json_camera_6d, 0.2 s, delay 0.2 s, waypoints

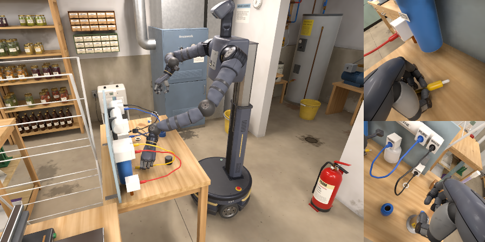R -132 -179 1458, 7 94 33, -91 19 -36, 8, tips 18 30 106, 18 64 108, 6 43 74, -10 41 66, -21 40 60. L -218 258 1184, -28 88 38, -2 -40 92, 0, tips 17 -36 108, 19 -54 109, 6 -44 74, -10 -40 66, -22 -39 59. Base. Camera 766, -1 -89 -45
{"right": {"position": [-0.132, -0.179, 1.458], "rotation": [0.400, 0.279, -0.873, -0.914, 0.193, -0.357], "gripper": 0.008, "thumb": [0.018, 0.030, 0.106], "index": [0.018, 0.064, 0.108], "middle": [0.006, 0.043, 0.074], "ring": [-0.010, 0.041, 0.066], "little": [-0.021, 0.040, 0.060]}, "left": {"position": [-0.218, 0.258, 1.184], "rotation": [-0.960, -0.248, -0.128, -0.019, -0.401, 0.916], "gripper": 0.000, "thumb": [0.017, -0.036, 0.108], "index": [0.019, -0.054, 0.109], "middle": [0.006, -0.044, 0.074], "ring": [-0.010, -0.040, 0.066], "little": [-0.022, -0.039, 0.059]}, "base": [0.000, 0.000, 0.000]}

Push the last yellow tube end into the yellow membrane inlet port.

{"right": {"position": [-0.132, -0.178, 1.457], "rotation": [0.392, 0.279, -0.877, -0.918, 0.188, -0.350], "gripper": 0.008, "thumb": [0.018, 0.030, 0.106], "index": [0.018, 0.063, 0.108], "middle": [0.007, 0.043, 0.074], "ring": [-0.010, 0.041, 0.065], "little": [-0.022, 0.040, 0.059]}, "left": {"position": [-0.218, 0.249, 1.180], "rotation": [-0.963, -0.238, -0.124, -0.018, -0.402, 0.915], "gripper": 0.001, "thumb": [0.020, -0.054, 0.096], "index": [0.023, -0.036, 0.096], "middle": [0.006, -0.044, 0.070], "ring": [-0.010, -0.040, 0.062], "little": [-0.020, -0.039, 0.055]}, "base": [0.000, 0.000, 0.000]}
